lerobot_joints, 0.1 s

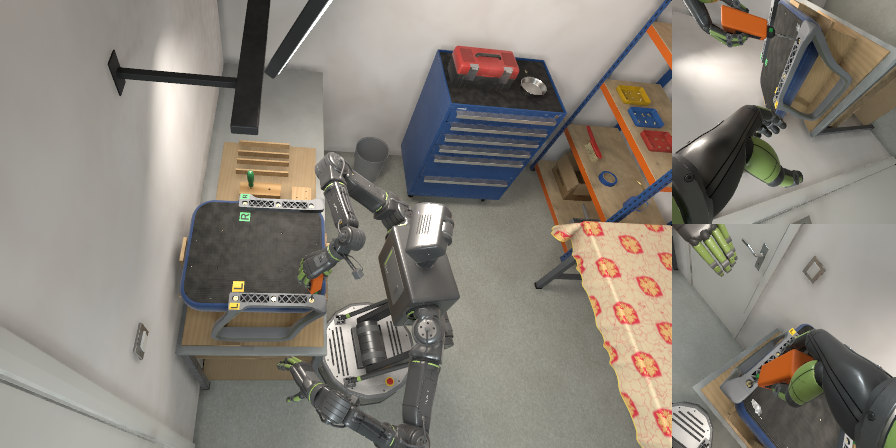R joints 123 22 -82 113 91 -90 80, 378 13 1219, -2 0 -100, 97 23 -2, 36, tips 12 22 124, 22 71 126, 4 75 125, -13 64 121, -27 68 109. L joints 67 68 -36 102 106 -78 -71, 488 305 1166, 58 0 -81, 2 100 1, 73, tips 15 -3 125, 21 -91 126, 4 -91 125, -13 -91 122, -27 -92 108. Torso joints 451. Base. Camera 567 560 2486, -19 -50 -84, -98 15 13
{"right_j1.pos": 122.9, "right_j2.pos": 21.8, "right_j3.pos": -81.5, "right_j4.pos": 113.0, "right_j5.pos": 90.8, "right_j6.pos": -89.8, "right_j7.pos": 80.5, "right_grip.pos": 38, "right_thumb_x.pos": 12.1, "right_thumb_y.pos": 21.6, "right_thumb_z.pos": 123.8, "right_index_x.pos": 21.7, "right_index_y.pos": 70.8, "right_index_z.pos": 125.7, "right_middle_x.pos": 4.4, "right_middle_y.pos": 75.0, "right_middle_z.pos": 125.1, "right_ring_x.pos": -12.7, "right_ring_y.pos": 64.4, "right_ring_z.pos": 121.3, "right_little_x.pos": -27.4, "right_little_y.pos": 67.7, "right_little_z.pos": 109.0, "left_j1.pos": 67.0, "left_j2.pos": 68.4, "left_j3.pos": -35.6, "left_j4.pos": 102.5, "left_j5.pos": 106.1, "left_j6.pos": -77.8, "left_j7.pos": -70.5, "left_grip.pos": 76, "left_thumb_x.pos": 14.6, "left_thumb_y.pos": -2.6, "left_thumb_z.pos": 124.5, "left_index_x.pos": 21.3, "left_index_y.pos": -90.9, "left_index_z.pos": 125.5, "left_middle_x.pos": 3.9, "left_middle_y.pos": -90.7, "left_middle_z.pos": 125.5, "left_ring_x.pos": -12.6, "left_ring_y.pos": -91.3, "left_ring_z.pos": 121.5, "left_little_x.pos": -27.3, "left_little_y.pos": -92.3, "left_little_z.pos": 108.1, "t1.pos": 451.3, "forward.pos": 0.0, "left.pos": 0.0, "turn_left.pos": 0.0}

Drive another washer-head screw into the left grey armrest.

{"right_j1.pos": 121.1, "right_j2.pos": 23.2, "right_j3.pos": -80.1, "right_j4.pos": 113.2, "right_j5.pos": 90.9, "right_j6.pos": -87.6, "right_j7.pos": 73.0, "right_grip.pos": 22, "right_thumb_x.pos": 29.8, "right_thumb_y.pos": 66.3, "right_thumb_z.pos": 102.6, "right_index_x.pos": 19.7, "right_index_y.pos": 44.8, "right_index_z.pos": 116.7, "right_middle_x.pos": 3.5, "right_middle_y.pos": 58.2, "right_middle_z.pos": 120.1, "right_ring_x.pos": -12.7, "right_ring_y.pos": 63.4, "right_ring_z.pos": 120.3, "right_little_x.pos": -27.3, "right_little_y.pos": 67.6, "right_little_z.pos": 109.0, "left_j1.pos": 66.9, "left_j2.pos": 68.5, "left_j3.pos": -35.6, "left_j4.pos": 102.4, "left_j5.pos": 106.2, "left_j6.pos": -77.7, "left_j7.pos": -70.7, "left_grip.pos": 76, "left_thumb_x.pos": 14.6, "left_thumb_y.pos": -1.8, "left_thumb_z.pos": 124.7, "left_index_x.pos": 21.4, "left_index_y.pos": -90.9, "left_index_z.pos": 125.5, "left_middle_x.pos": 3.9, "left_middle_y.pos": -90.9, "left_middle_z.pos": 125.5, "left_ring_x.pos": -12.6, "left_ring_y.pos": -90.7, "left_ring_z.pos": 121.4, "left_little_x.pos": -27.3, "left_little_y.pos": -92.1, "left_little_z.pos": 107.9, "t1.pos": 451.3, "forward.pos": 0.1, "left.pos": 0.0, "turn_left.pos": 0.0}
